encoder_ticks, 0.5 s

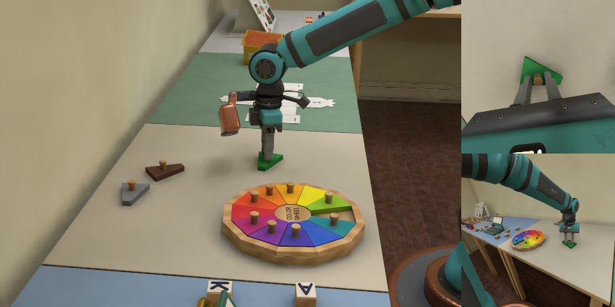R joints -10 -1 120 0 61 -23, 594 90 29, 0 0 -100, -53 85 0, 26. Camera 117 1372 632, 37 -83 -41, -91 -41 0
1940,2041,3414,2050,2737,1791,26

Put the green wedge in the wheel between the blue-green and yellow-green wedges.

1939,2036,3405,2049,2749,1792,0
